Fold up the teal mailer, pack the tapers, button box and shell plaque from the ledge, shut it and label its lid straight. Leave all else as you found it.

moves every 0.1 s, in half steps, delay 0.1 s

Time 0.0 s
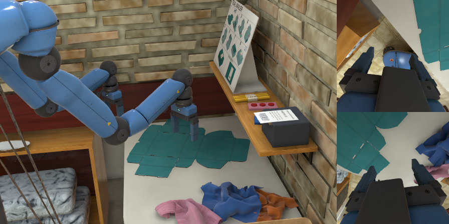C524 R500693623500600500566500425094e441659575 L422706703500600500566500425094e363664652

hold
R500494500 L500494500
R500480500e500482500 L500480500e500482500
R500462500e500464500 L500462500e500464500
R500452500e500456500 L500452500e500456500
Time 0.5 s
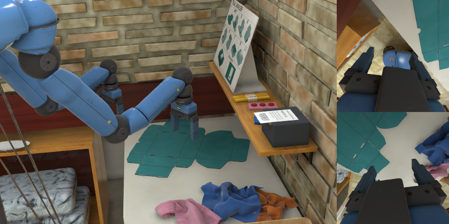C524 R500688623500600500566500425094e441655575 L422701703500600500566500425094e363660652

R499454499e500458500 L499454499e500458500
R499462499e499460499 L499462499e499460499
R500478500e497470497 L500478500e499470499
L500494500
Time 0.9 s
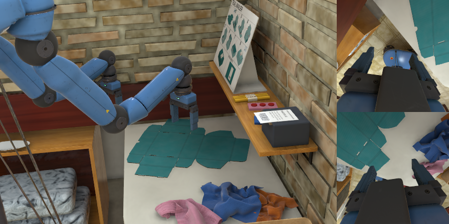C524 R500680623500600500566500425094e441647575 L422693703500600500566500425094e363652652

hold
hold
hold
hold
R487504493501500499460 L496502502501516501460
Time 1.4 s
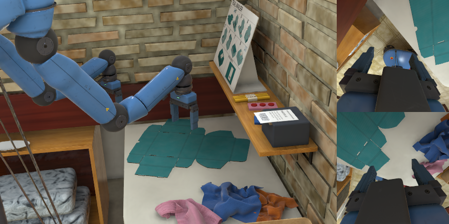C524 R500681623500600500566500425094e441647575 L422693703500600500566500425094e363652652

R476514488501500499460 L490508505502534504460
R465522484501500499460 L486514506502548507460
R460524482501500499500 L485516508502556507500
R457526479503500497460 L482516508502560507500
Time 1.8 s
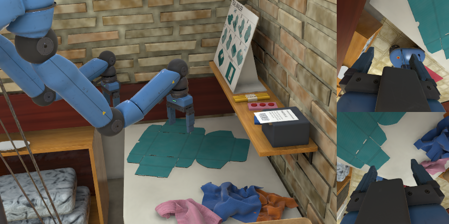C524 R494684620501600501566500425076e434652570 L420696704497600501542503409085e362652652

R457526479503500497460 L482516508502562507460
R455526478501500499460 L485516508503562508460
R457526479501500499460 L485516508503562508460
R457528479503500497470 L483516509502562507460
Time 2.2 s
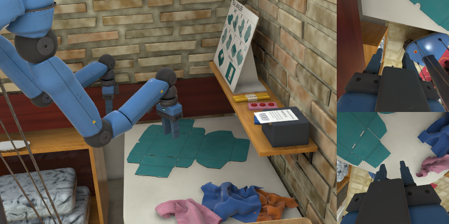C524 R485690615503600503566500425023e425657563 L416699706492600506496505400041e361653650

R457528479503500497500 L485518510502562507466
R457526479 L485516510503562508500
R457526479501500499500 L485516508503562508500
R457528479503500497500 L485516508502562507500
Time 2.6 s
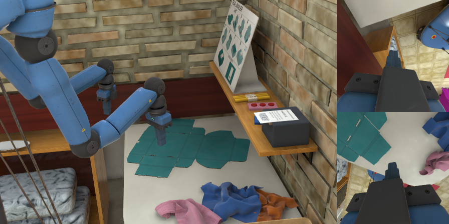C524 R475696611505600504566500425000e415661555 L413703708490599511450505413000e358655649

R457528479503500497500 L486516509502562507500
R458526477503500497500 L486516509503562508500
R460524479 L486516509503560508500
R468520484501500499500 L489512506500546506500
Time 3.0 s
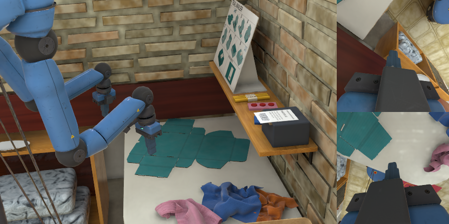C524 R466702606507600506566500425000e405663547 L409707710491598517416502446000e355656646

R478514491 L493508505500532503500
R488508495 L497504503501518501500
L499502501
hold
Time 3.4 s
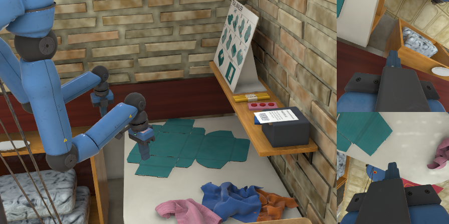C524 R462705604508599507566500425000e403663544 L408709711493598519407500464000e354657646

hold
hold
B503504494
B508510483
B515517470
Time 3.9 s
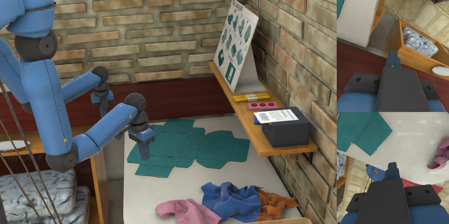C524 R462705604508599507565500424000e402663546 L410709711493598520406500465000e355657648

R500500506500500500500 B521523460
B526529450
B530534441
B533537433
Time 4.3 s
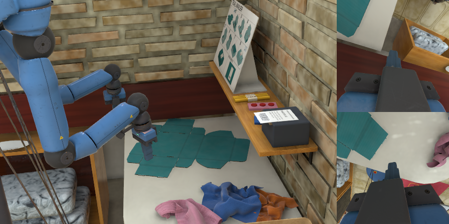C524 R466705603509599506554500416000e398663554 L429709717496598520402500478000e368657663

B536539428
B538541426
B539542425
B538541426
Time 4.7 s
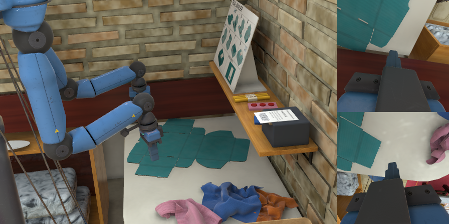C524 R472704601510599504534500406000e395663568 L461709720500598521400500500000e390657680

B537539429
B533536435
B529532442
B525528450
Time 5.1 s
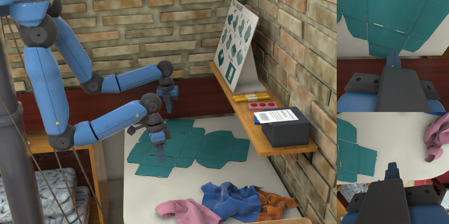C524 R478705598510599501514500401000e396663581 L492709716504598520402500521000e413657692

B520523460
B514516472
B507509484
hold
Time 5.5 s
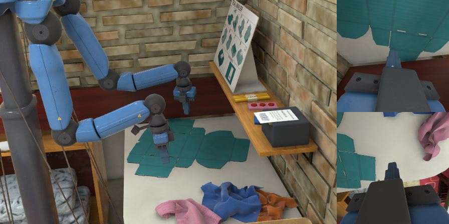C524 R481705595510599500503500400000e397663586 L507709712506598519405500532000e424657695

hold
hold
hold
hold
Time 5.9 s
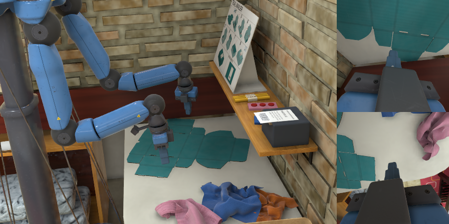C524 R480704594511599500502500400000e397663586 L507709711507598520405500532000e424657695

hold
hold
hold
hold
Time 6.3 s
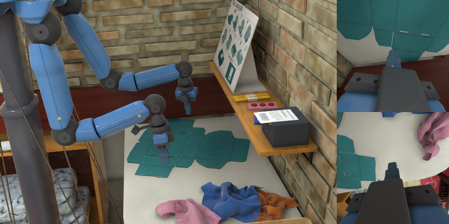C524 R481705595510599500502500400000e397663586 L508709711507598519405500532000e424657696

R503508517499482501500 L506508508501500499500
R510520536496460504500 L515518519504500498500
R516526550495448506500 L521526528504500498500
R519528556493440507500 L522528532504500498500
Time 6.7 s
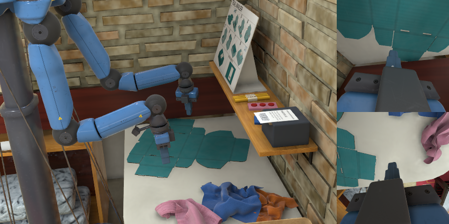C524 R482708600508600500522498402000e400663587 L509711714507597521405500532000e426656696

R518530557495436509500 L522528532504500498500
R516530559495436509500 L521528530506500497500
R515530557495438506500 L519528529506500497500
R516530556495438506500 L521528528506500497500
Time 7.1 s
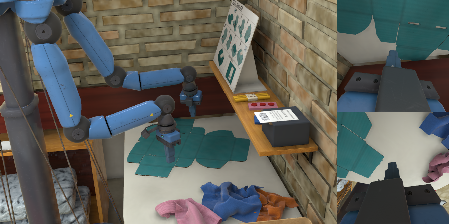C524 R486714613502600498565497424000e409662591 L514718721508597525405500532000e431654698

R518530557496438507500 L516528523504500498500
R518530557496438507500 L513526518
R516534548495446506500 L510528512503500500500
R513536536496458504500 L507530507
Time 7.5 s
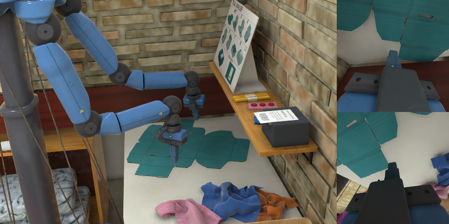C524 R490722625499600494592499462000e418659597 L518725726509596527405500532000e436651700

R508534521497474503500 L504530501
R505532507500488500500 L504524501
R504534498 L501520501
R501536496 L500516500
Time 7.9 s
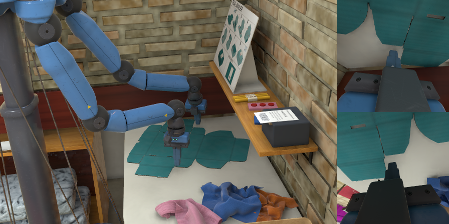C524 R491729629498600492598500478000e421658600 L519731726509596528405499532000e439649700

R501526499500500500500 L501514499
R501514501 L500510497
R503506508 L497506492
R505502513 L494502483
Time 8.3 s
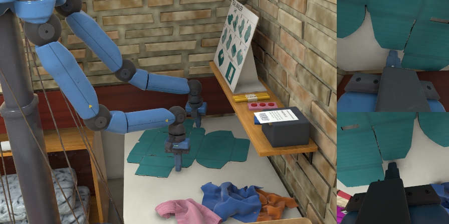C524 R492734629498600491598500478000e423657600 L519733726509596528405500532000e440649700

R509502503500498500500 L492502479497498500500
R514502485500494500500 L494502480494494500500
R520502470501490499500 L488504469492490503500
R525502458501488499500 L483504460490488505500
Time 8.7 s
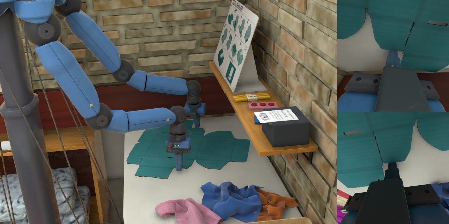C524 R494734627498600491598500481000e424657600 L518733722509596527404501529000e438650699

R526502451500488500500 L478504453490488505500
R526502451500488500500 L480504451489488503500
R528504452501486499500 L481504453487486502500
R528502455501486499500 L481504453489486503500
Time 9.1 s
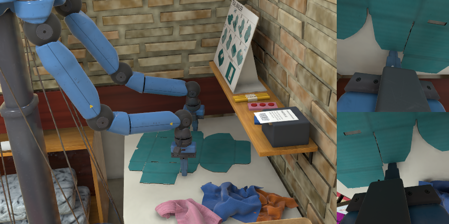C524 R499734617499600491600500491000e426656597 L514734714505598521402500520000e435652696

R528504455500488500500 L478504453489488503500
R528502455500488500500 L480504451487488502500
R527502454499486499500 L481504450487486502500
R524502457499486499500 L480504451490488502500
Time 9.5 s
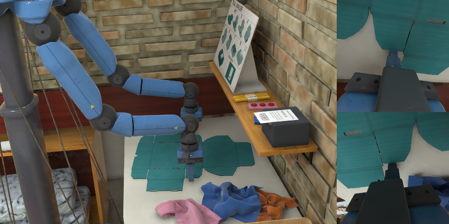C524 R505734606499600492600501501000e430655594 L510734705502599514400501510000e432654694

R521502465500490500500 L486504459492490500500
R515502475500494500500 L489502468493492502500
R509502487500496500500 L494502480
hold
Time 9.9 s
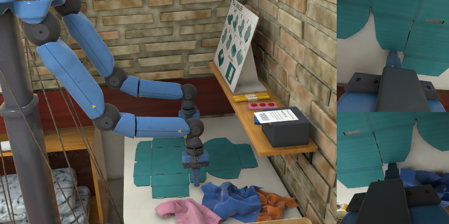C524 R509734599500600491600500507000e433654592 L507734698500599510400500503000e430655693

L498502496497500500500
R500502503
hold
R500502506 L498502493
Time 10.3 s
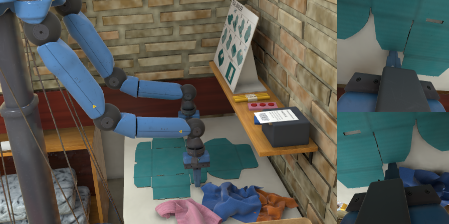C524 R509734599500600491600500508000e433654592 L507734697500600510400500503000e429655693

R500502508501500496500 L498502493498500496500
R500500508503500476500 L500500492496500477500
R497496509506502459500 L497496492496498461500
R495492509504510469500 L497492492499490469500
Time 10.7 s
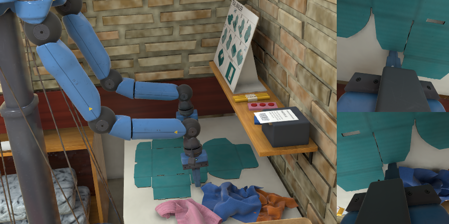C524 R509734599516598491599484507000e422658591 L507734697516598509401516501000e419659693

R495488509502518489500 L497488492498482487500
R500482511504514498500 L501484490497486497500
R503480511 L502482489
R502476513 L502476486494500500500
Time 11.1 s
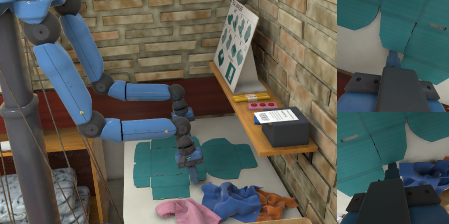C524 R508730600520597490598479498000e419660591 L506730697520597512403521493000e415660693

R498474517506498500500 L501472484492502500500
R497472521510496501500 L502470480490504502500
R498474526512494505500 L502472477489506503500
R500478527512494508500 L503478473489506506500
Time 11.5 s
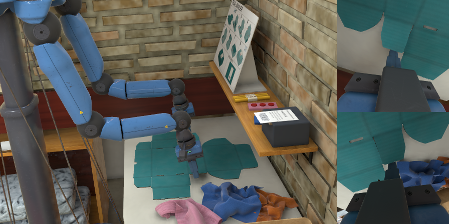C524 R508724603520598495598480499000e419659591 L506724694519598506402520494000e415660693

R501480528510494510500 L503482473489506509500
R501482528507494510500 L503482470492506509500
R501484531503496508500 L502484469496504510500
R498492531500498511500 L502490469500502511500
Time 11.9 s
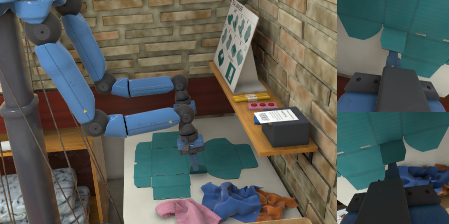C524 R509720609513599501599487502000e423658592 L507720687513599500401513497000e419659692

R500496533501500514500 L500496467499502513500
R498500534500500511500 L502500466499500513500
R500502538500500508500 L501504463499500510500
R499512543505500510500 L501512460495500509500
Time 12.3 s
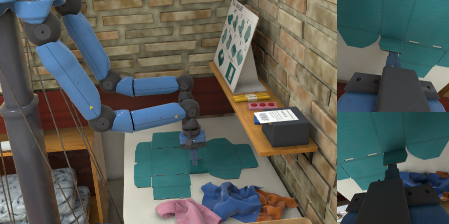C524 R508720617504600500600496503000e429656596 L507720680504600500400504497000e425656689

R499520545507500510500 L500520456492500509500
R497528544512500505500 L501526455489500503500
R499532540513500501500 L500534459487500502500
R500534530510500501500 L499536469489500500500
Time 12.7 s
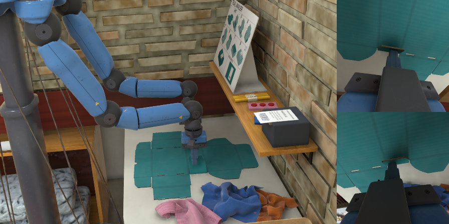C524 R508726626500600508600500502000e433653598 L507726670500600493400500497000e429655687

R499534521506500500500 L501534479
R499528513 L500528489
R499520507499500499500 L500518494501500499500
R500510503497500500500 L500510497503500500500
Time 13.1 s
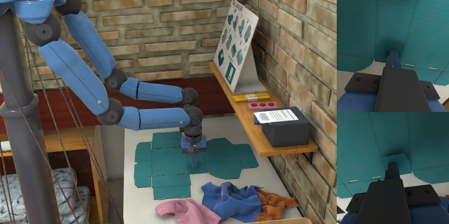C524 R508732629500600509600500502000e435652600 L507732667500600491400500497000e431654687

R500500500 L500500500503500500500
R500474492 L500474506
R499446480 L499446518
R501436463494500500500 L499436537504500501500
